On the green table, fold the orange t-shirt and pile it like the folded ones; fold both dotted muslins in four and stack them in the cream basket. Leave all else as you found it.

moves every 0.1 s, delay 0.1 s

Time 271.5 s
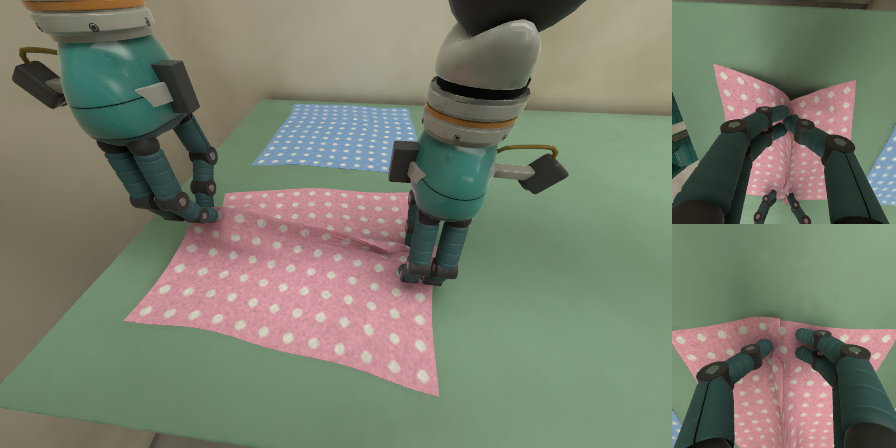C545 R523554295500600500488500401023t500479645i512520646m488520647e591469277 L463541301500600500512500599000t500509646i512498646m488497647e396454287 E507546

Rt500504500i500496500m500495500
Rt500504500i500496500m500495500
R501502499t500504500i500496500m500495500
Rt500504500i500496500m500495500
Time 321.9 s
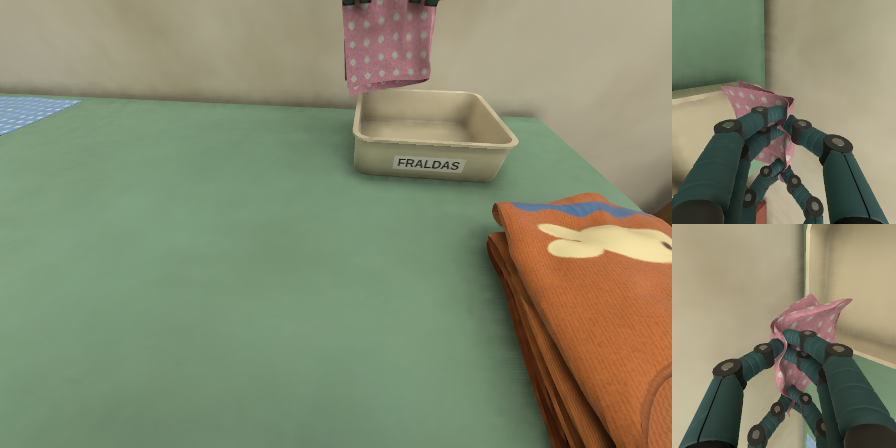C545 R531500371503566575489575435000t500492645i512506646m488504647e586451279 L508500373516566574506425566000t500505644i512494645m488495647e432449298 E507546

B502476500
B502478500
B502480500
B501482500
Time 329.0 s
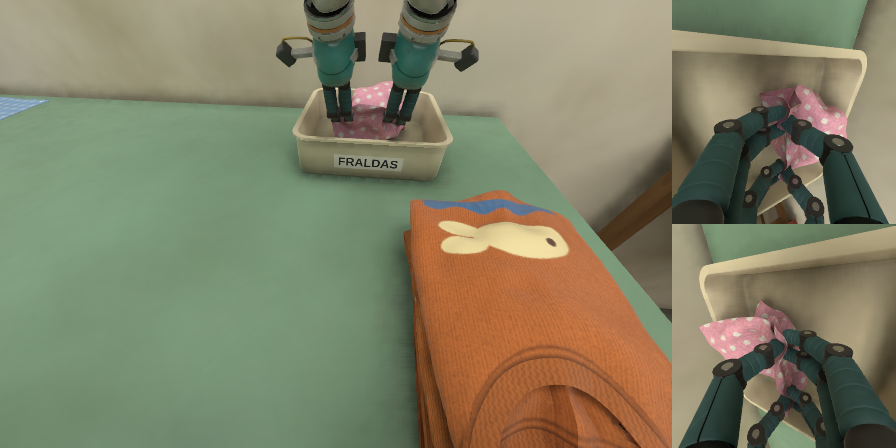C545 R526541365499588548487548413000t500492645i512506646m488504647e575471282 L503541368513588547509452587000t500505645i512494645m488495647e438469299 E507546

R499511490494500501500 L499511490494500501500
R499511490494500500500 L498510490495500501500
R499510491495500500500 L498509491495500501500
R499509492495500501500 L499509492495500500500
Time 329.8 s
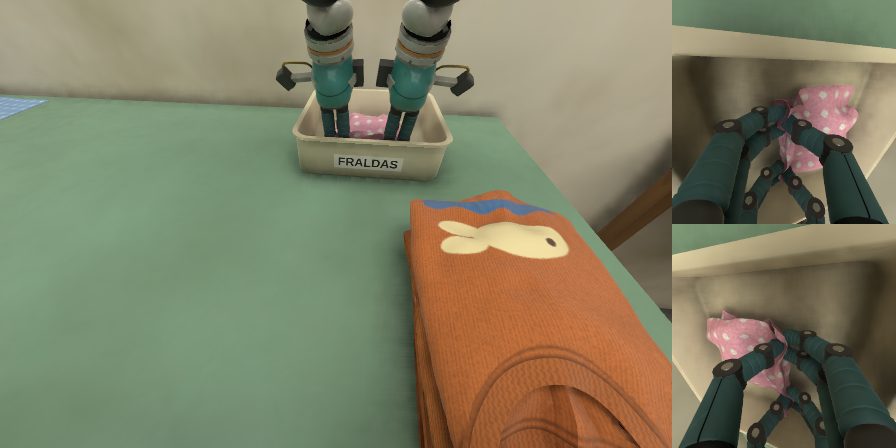C545 R525550357498594534487534407000t500492645i512506646m488504647e574475282 L502550360511594533510466593000t500505645i512494645m488495647e439473298 E507546

R500503498498500501500 L499503497498500500500
R500502499
L500501500
hold
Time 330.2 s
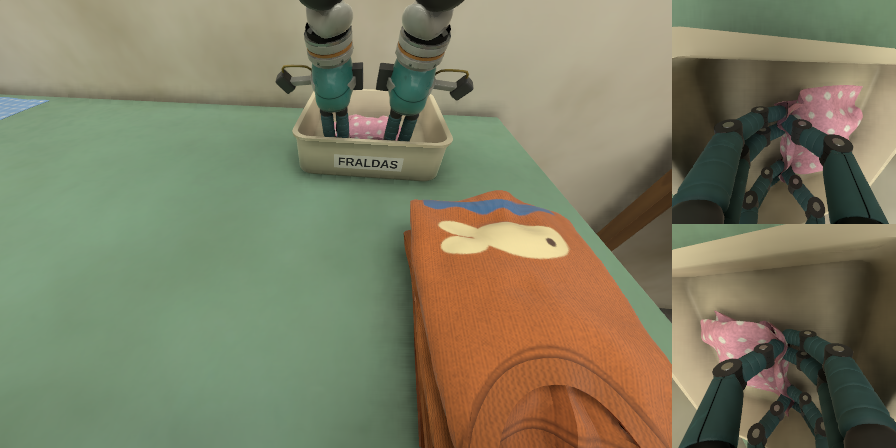C545 R525551356497594533487532406000t500492645i512506646m488504647e573475282 L502551359511594531510468594000t500505645i512494645m488495647e439473298 E507546

L500500500
hold
Ri500488494 Lm500517492
Rt500511494i500494497m500492495 L500500500499500500500t500491495i500504498m500509495
R500499500499500500500t500497498i500506499m500506498 Lt500505499i500493500m500495498
R500499500497500500500t500487500i500514501m500516500 L500500500498500500500t500515501i500486502m500485500
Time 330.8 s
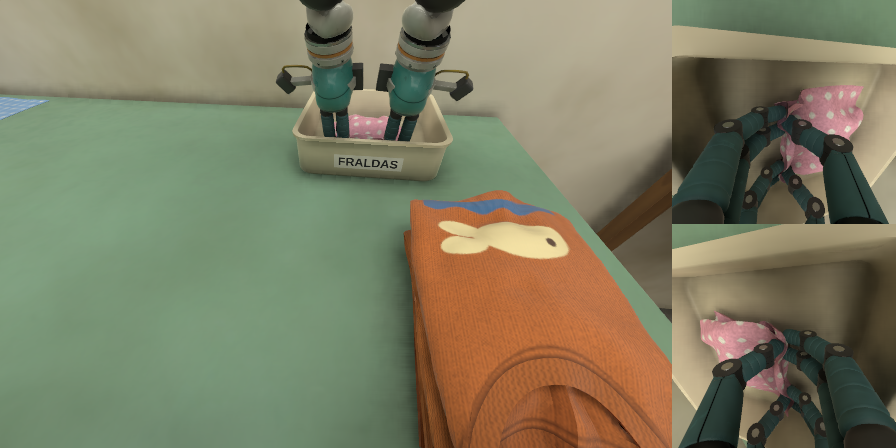C545 R525551356497595532487532406000t500492645i512507645m488505646e573475282 L502551359511595531510468594000t500506644i512493645m488494647e439473298 E507546

R500499500497499500500t500485501i500515501m500518500 L500499500497500500500t500517501i500484502m500484500
R500499500497499500500 L500498501496500501500t500513501i500489501
R500498501496500501500t500496500i500505500m500506500 L501498501496501501500t500505500i500495500m500494500
R500497501496500501500t500499500i500501500 L501497500496501500500i500499500m500499500
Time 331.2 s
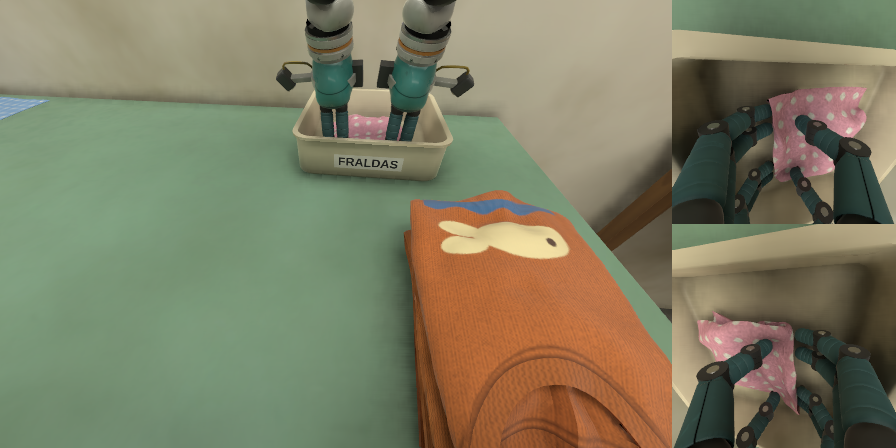C545 R525550356496596527487526404027t500478645i512521646m488521646e571475282 L502550359510596525511474596026t500522645i512479646m488479647e442474298 E507546

R500497500496500500500 L500497500497500500500
R499497500 L500497501498500501500
R499496500498500500500 L500497501498500501500
R500496501 L500496500
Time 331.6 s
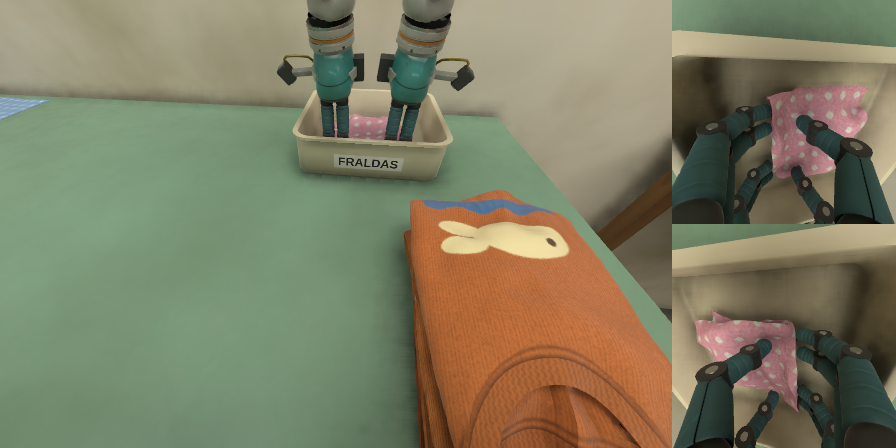C545 R525549356496597523488522403027t500478645i512521646m488521646e569475283 L502549359510597521511478597026t500522645i512479646m488479647e444473298 E507546

R500495501 L500495500
R500494500 L500494500
R501491500 L500492500
R501490501 L500490501
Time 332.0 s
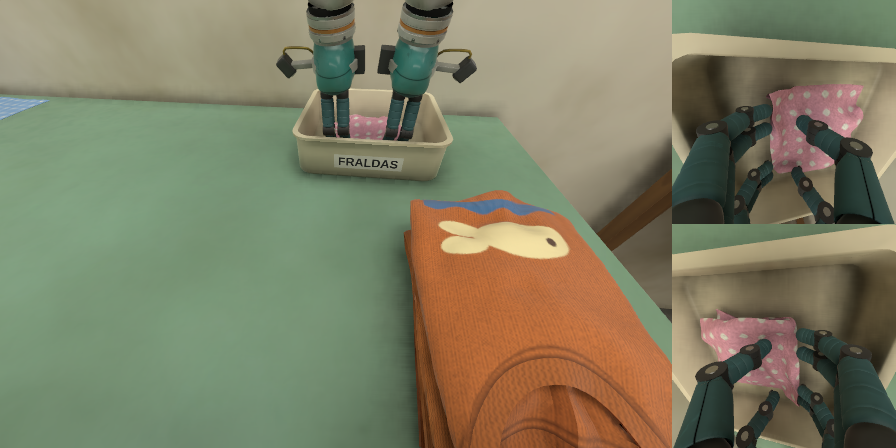C545 R525547356496597523488522403027t500478645i512521646m488521646e569474283 L502547359509597521511478597026t500522645i512479646m488479647e443472298 E507546

R500489501 L500488502
R500488502 L500487502
R500487502 L500487501
R500486502 L500487502
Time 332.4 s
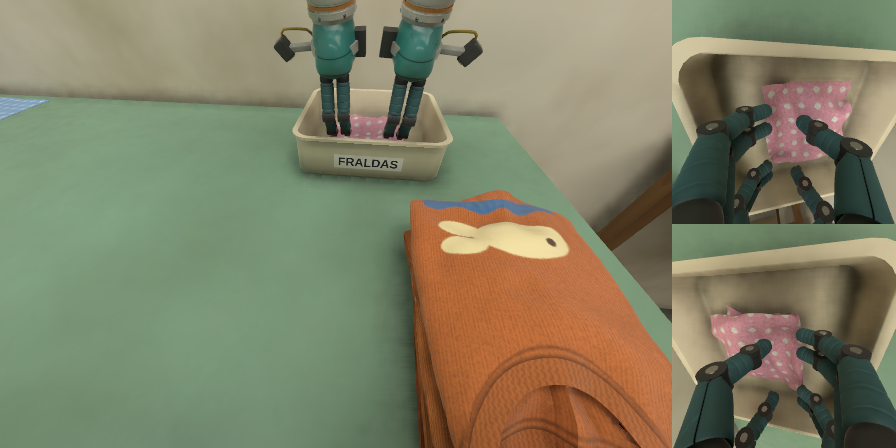C545 R525542357496597523488522403027t500478645i512521646m488521646e570471283 L502541360509597521511478597026t500522645i512479646m488479647e443469299 E507546

R500486502501500500500 L500486503501500500500
R501485503503500500500 L500485503503500499500
R501485504504500500500 L501485503504500499500
R500484504504500499500 L500484504504499500500
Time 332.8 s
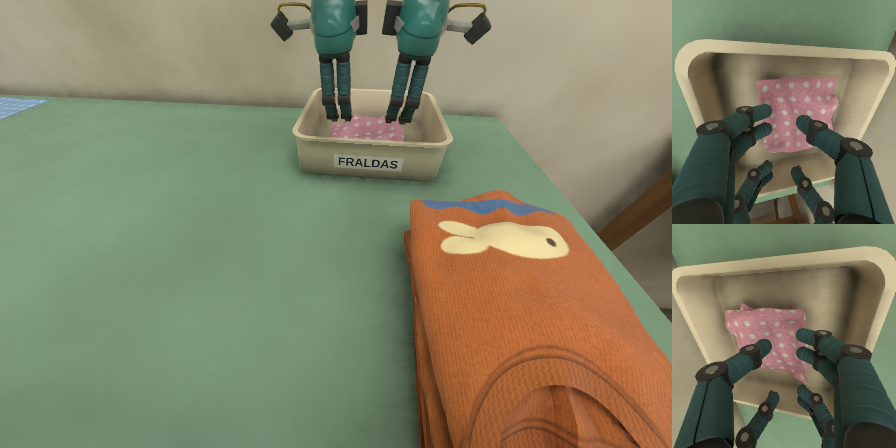C545 R526534358496596526488525404027t500478645i512521646m488521646e572467283 L503534361510596525511474596026t500522645i512479646m488479647e441465299 E507546

R500484504505500499500 L501484504504500500500
R500485504505500500500 L500484504505500499500
R501487504504500500500 L500487504504500499500
R501490503503501500500 L500490503503500500500
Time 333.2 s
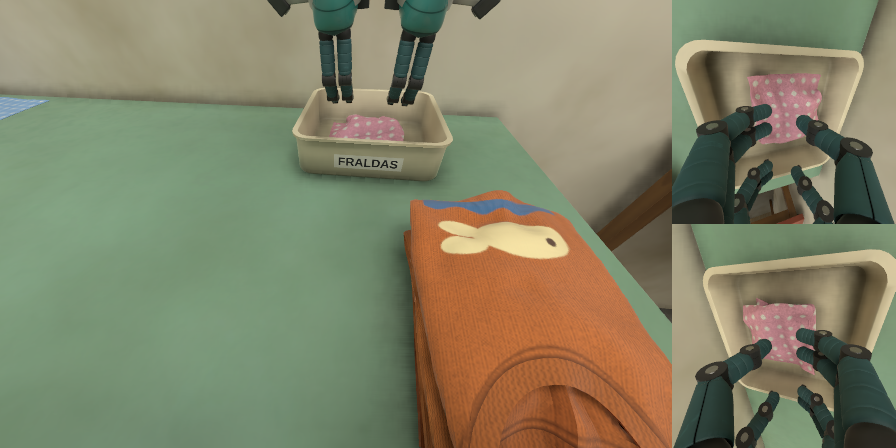C545 R526528360497595532488531406027t500478645i512521646m488521646e574464283 L503528363511595531510468594026t500522645i512479646m488479647e439462299 E507546

R500493502502500500500 L501493502502500500500
hold
L500499501
hold
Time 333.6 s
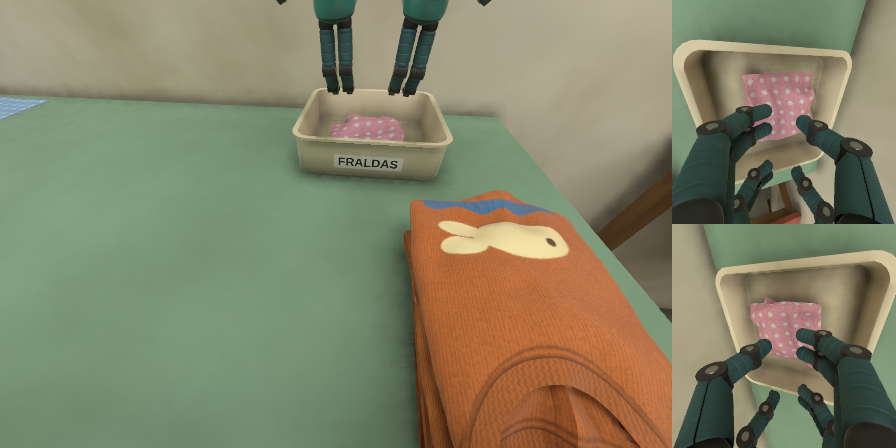C545 R526526361497594534488534407027t500478645i512521646m488521646e575462283 L503526364511594533510466594026t500522645i512479646m488479647e438460299 E507546

hold
R501500503503501499500 L501501503503500499500
R502502508505501499500 L502502507505500499500
R502504512508500499500 L502504512508499499500
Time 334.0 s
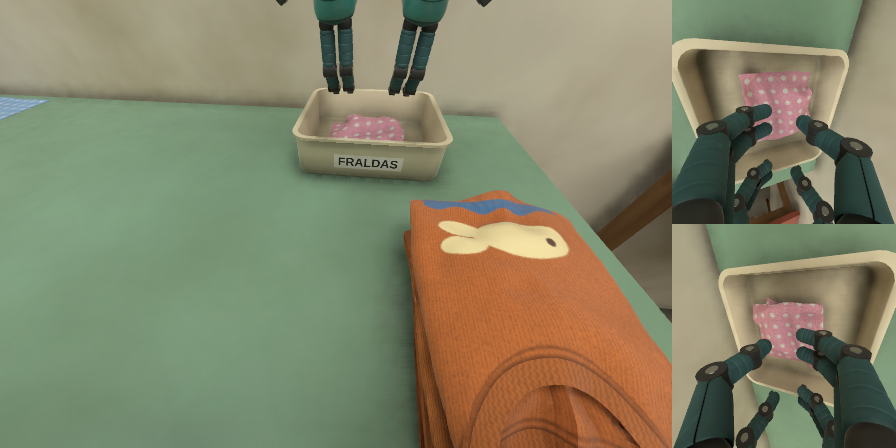C545 R526526362498593537487537408027t500478645i512521646m488521646e575462283 L503526365512593535510463593026t500522645i512479646m488479647e438460299 E507546

R503506515510500499500 L504505516510499499500
R504507517511500499500 L504507517511500499500
R504508517511500499500 L504508517511500498500
R504509516510500499500 L504510516511500498500
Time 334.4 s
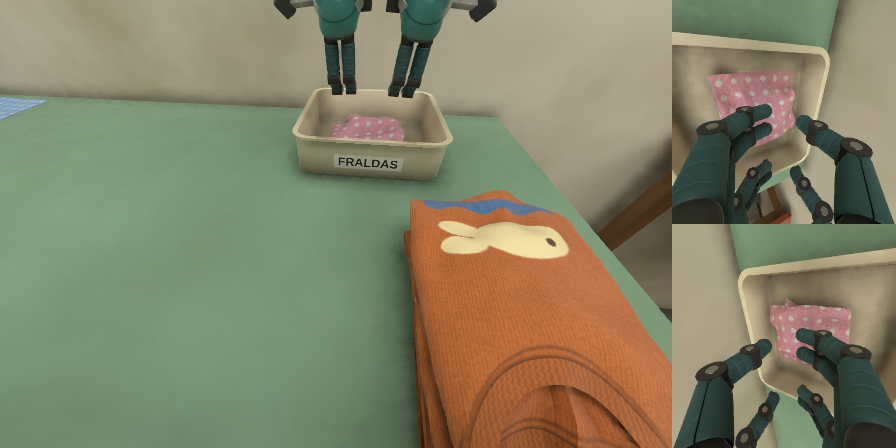C545 R528528369499587550488550414027t500478645i512521646m488521646e575464283 L505528372513587549509450586026t500522645i512479646m488479647e439462299 E507546

R503510515510500499500 L504511515510500499500
R503511513509500499500 L503511513509500499500
R503512512508500499500 L503511512508499499500
R502512511507501499500 L503512510507499499500
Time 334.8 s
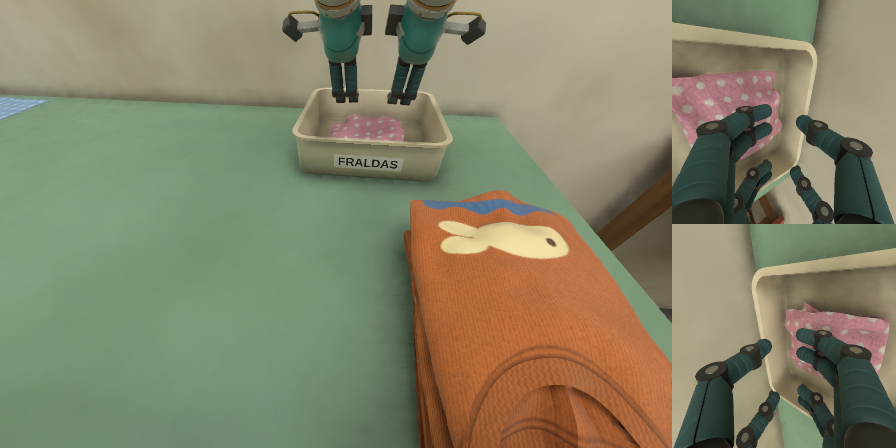C545 R529533376501578563488562423027t500478645i512521646m488521646e574469283 L506533379514578561507437578026t500522645i512479646m488479647e442468299 E507546

R502513509506501499500 L502513509506500499500
R501513507505500499500 L501513507505500499500
R501513506504500500500 L501514506504500499500
R502515505504500500500 L501515505504500500500
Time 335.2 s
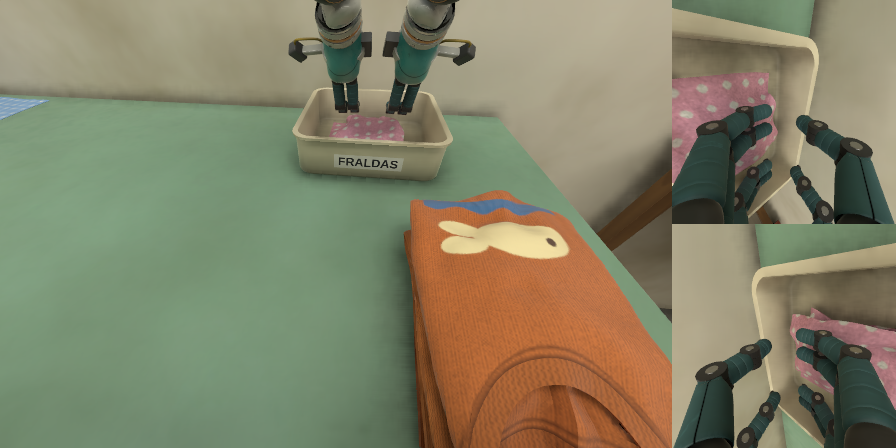C545 R530539380502573568488568428027t500478645i512521646m488521646e572474282 L507539383515573567506432573026t500522645i512479646m488479647e444473298 E507546

R501517504504500499500 L502517504503500500500
R501518503 L501518504502500499500
R501517503502500500500 L500517503502500499500
R500513502 L500514501
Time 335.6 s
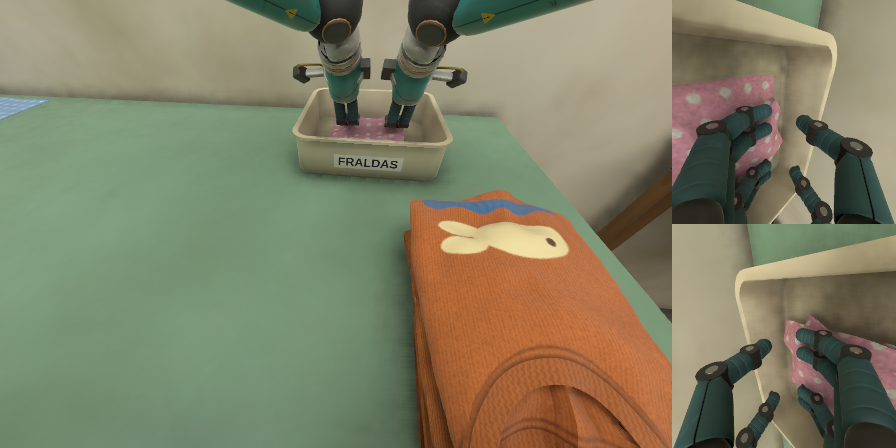C545 R530546381503570571489571430027t500478645i512521646m488521646e570478282 L507546384515570570506429570026t500522645i512479646m488479647e446477297 E507546

R500510500 L501509500
R500505500 L500504500
hold
hold
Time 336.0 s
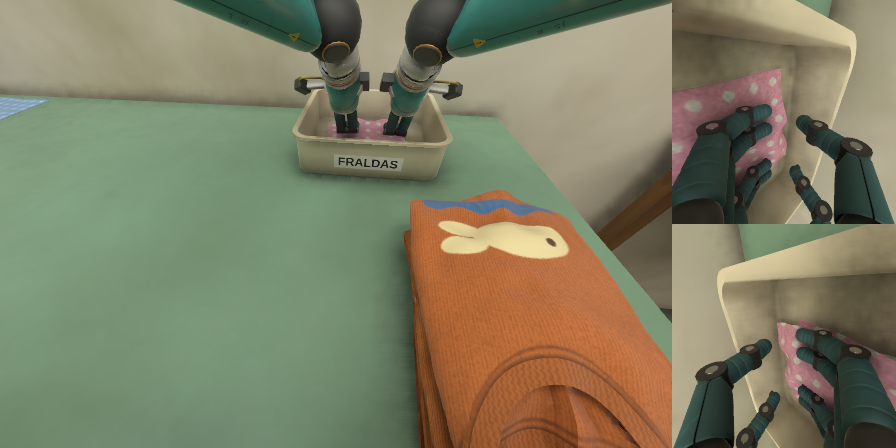C545 R531549382502570572489572431026t500478645i512521646m488521646e568482281 L508549385515570570506429570026t500522645i512479646m488479647e448480296 E507546

hold
R500496500t500495500i500506500m500505500 L500496500t500505500i500495500m500495500
R500491499499500500500t500493500i500509500m500507500 L500491500t500507500i500493500m500493500e498490503
R499484498498500500500 L500484498499500501500
R499481497497500500500t500497500i500503500 L500480497497500501500m500496500
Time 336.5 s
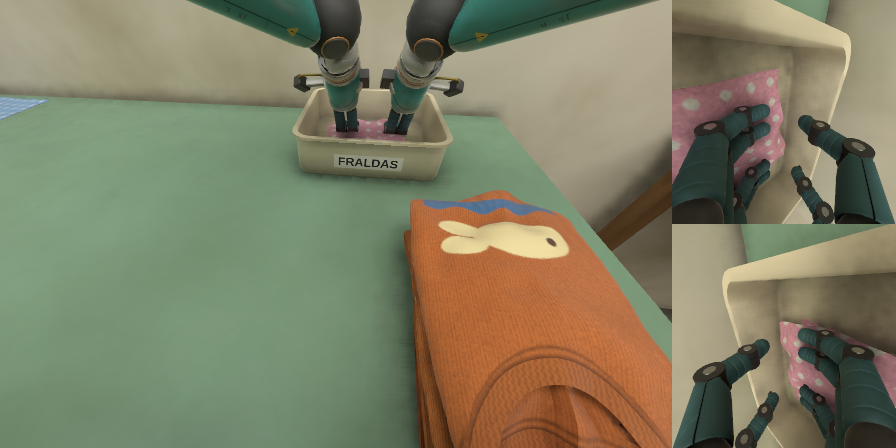C545 R531547382503570571489571431034t500474645i512525646m488525646e569480282 L507547384515570570506429570033t500526645i512475646m488476647e447479297 E507546

R499478495496500501500 L499478495496500500500
R499477492495500501500 L498477493495500500500
R499479490494500500500e508480502 L497479490494500501500
R498482489494500500500 L496482489493500501500
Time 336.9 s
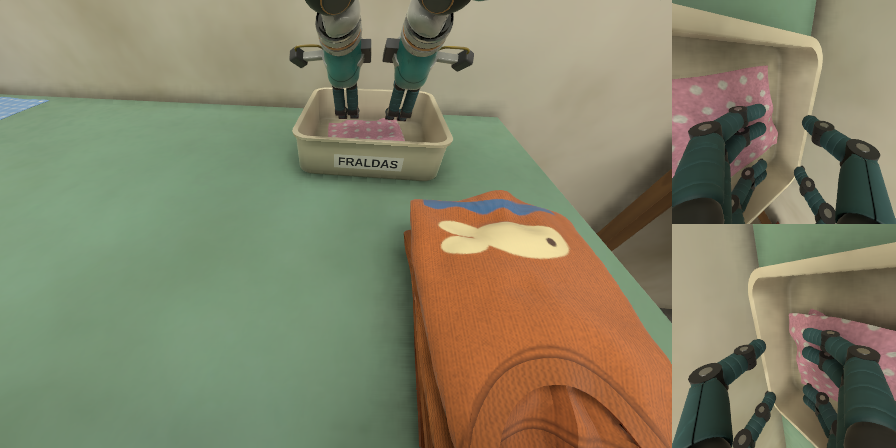C545 R530537379502575567488566426040t500471645i512528646m488528646e573471283 L507537382515574565506433574040t500529645i512472646m488472647e443469299 E507546

R498485486492500501500 L493485486492500502500
R498485482490500501500 L491485484491501502500
R498485480490500500500 L488485481490501502500
R498487478489500500500 L485487479489500503500
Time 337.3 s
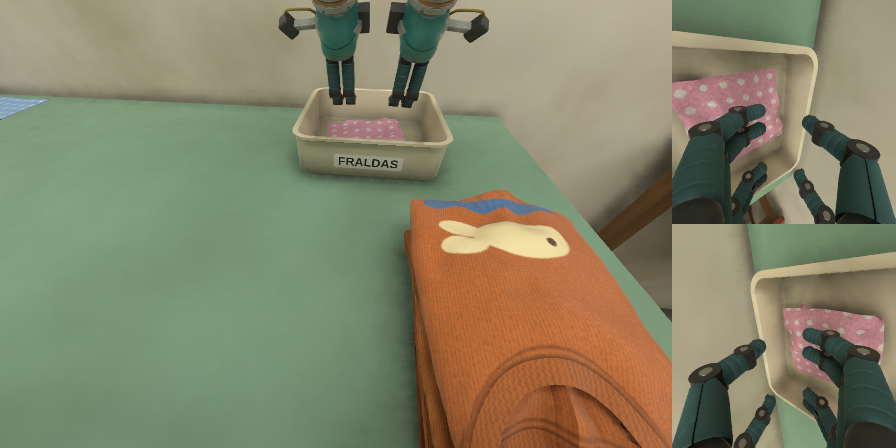C545 R529531373501581558488558419040t500471645i512528646m488528646e576466283 L504531376513581557508442581040t500529645i512472646m488472647e439464299 E507546

R498489477488500500500 L484489479488500503500
R498490477488500500500 L484490480488500503500
R499493478488501500500 L484492480489500503500
R499494480488501501500 L483494481489500503500
